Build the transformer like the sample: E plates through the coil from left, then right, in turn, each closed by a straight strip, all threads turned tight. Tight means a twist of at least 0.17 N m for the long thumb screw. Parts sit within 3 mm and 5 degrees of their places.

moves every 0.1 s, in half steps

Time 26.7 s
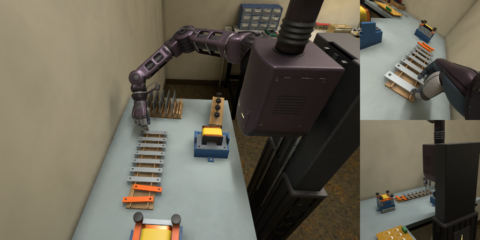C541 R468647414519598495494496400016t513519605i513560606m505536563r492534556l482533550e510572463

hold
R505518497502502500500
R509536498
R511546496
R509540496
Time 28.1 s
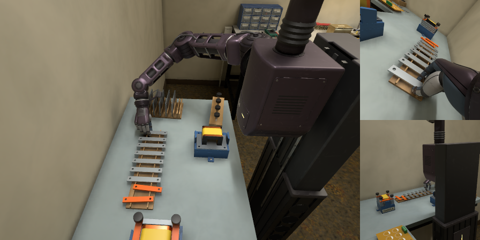C541 R469656414518598496493497400008t513524605i513554606m505536563r492534556l482533550e510578462

Rt501514495i502486495m500500497
Rt501515495i502486495r500500497l501500498
Rt501515495i502485495m500500497l501500498
Rr500500498
Rm500500497r500500498l500500498
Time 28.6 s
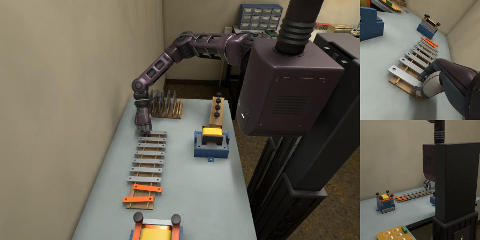C541 R469656414518598496493497400006t512526604i513553605m505537558r492534552l483533547e510578462

Rr500500498l500500498
hold
Rm500500497r500500498l500500498
R500494498
R500474498e503480507
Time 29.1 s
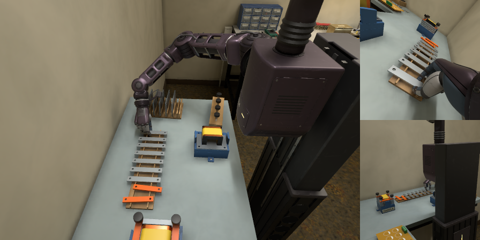C541 R469656414519598496493497400006t512526604i513553605m505537555r492533549l482533544e510578462

R502450498m500501498r500501498l500501499e502464511
R502426498
R503410496
R502400498
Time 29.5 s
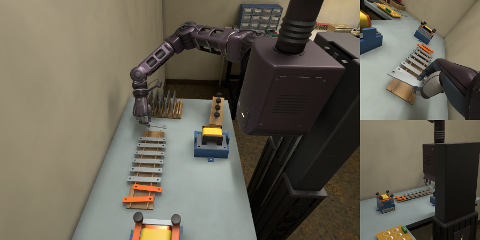C541 R469641413518598496493497400007t512526604i513553605m505538553r492534548l482534543e511569465

R502400498r499501499l500501499
R501410496e512456513
R503428496e509462506
R501454496
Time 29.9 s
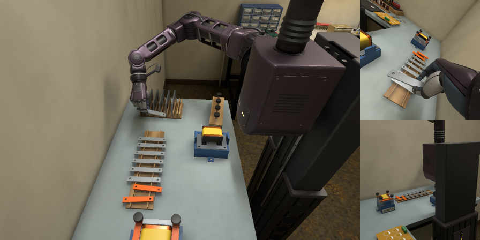C541 R469626413518598496493497400007t512526604i513553605m505538553r491535547l482535543e514561468

hold
hold
hold
hold
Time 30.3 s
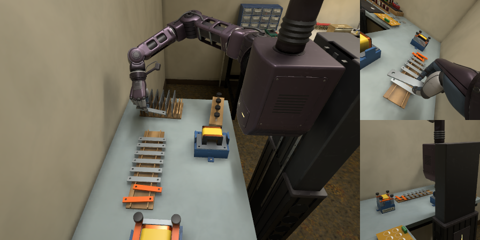C541 R469624413518598496493497400007t512526604i513553605m505538553r491535547l482535543e515560468

R529504496499500494500
R558510493500500490500
R587514491499500484500
R598514489500500482500
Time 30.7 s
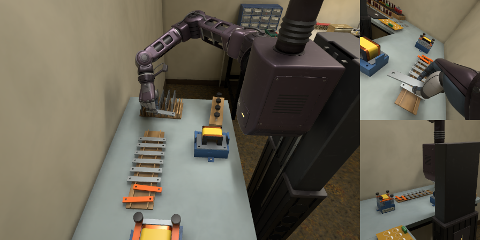C541 R481626412526596495493497400007t512526604i513553605m505538553r491535547l482535543e519560471

R604516488498500481500
R604518488498500481500e542504525
R604518488498500479500e540504522
R600522487500500480500e537510518
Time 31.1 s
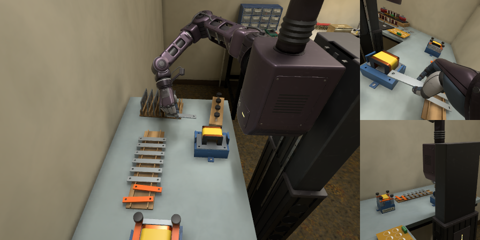C541 R502630410538592494493497400007t512526604i513553605m505538553r491535547l482535543e527562476

R584536488499500484500e528524512
R562550488500500490500e513528505
R535558489e500534498
R518556489e491528494
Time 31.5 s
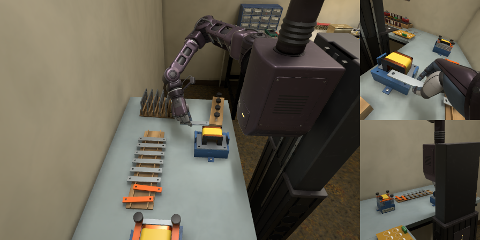C541 R513639408544590494492497400007t512526604i513553605m505538553r491535547l482535543e531567477

R505536493e491518494
R500514498500500500500e495504497
Rt503514496r500501500
R500498498
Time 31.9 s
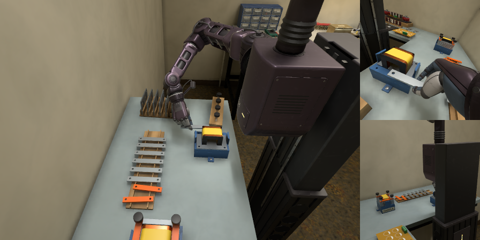C541 R514643408544590494492497400007t513525604i513553605m505538553r491536547l482535543e529569476

hold
hold
hold
R505510493
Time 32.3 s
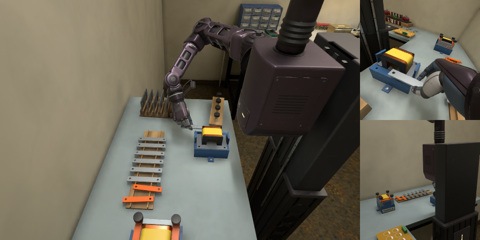C541 R514643408544590494492497400007t513525604i513553605m505538553r491536547l482535543e529569476

R508522489500502502500
R509528487
R506526491499502504500t501511497i502489496
R503516495t500504499i500496499
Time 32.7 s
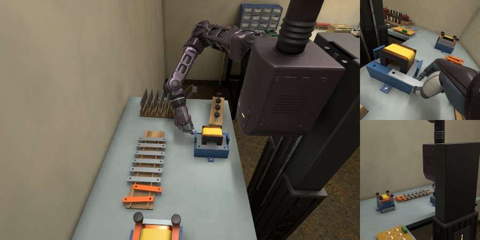C541 R515648406543590493491497400008t513525604i513553605m505538553r491536547l482535543e528571475

Rt500499500i500501500
R500500498t500497500i500503500
Rt500495500i500505500
Rt500495500i500505500m500498503r500499504l500499503
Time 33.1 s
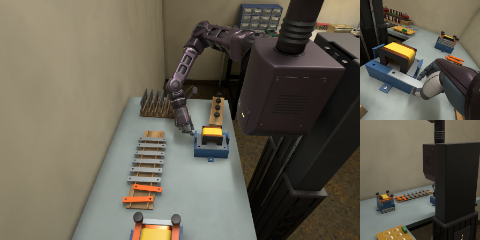C541 R515648406542590493491497400014t513521604i513557605m505538553r491536547l482535543e528572475

Rt500498500i500503500m500498506r500499503
Rm500499506r500499506l501498505
Rm500500505r500500503l500500503
Rm500500502r500500503l500500502
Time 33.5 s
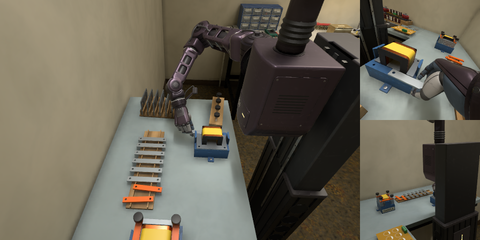C541 R515648406542590493491497400015t513520604i513559605m505536559r491535553l482533548e528572475

Rm500500502l500500501
Rr500500502
R500498498l500500501
R500488498m500501501
R498476500r500499501l501500501
R480474506
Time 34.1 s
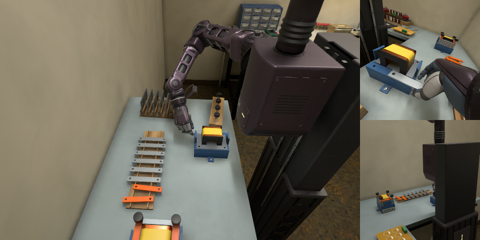C541 R515646406542590493491497400015t513520604i513559605m506536562r492534555l482533549e529571476

R461482513
R439492520l500499501
R430500525e472500486
R441512521e471506484
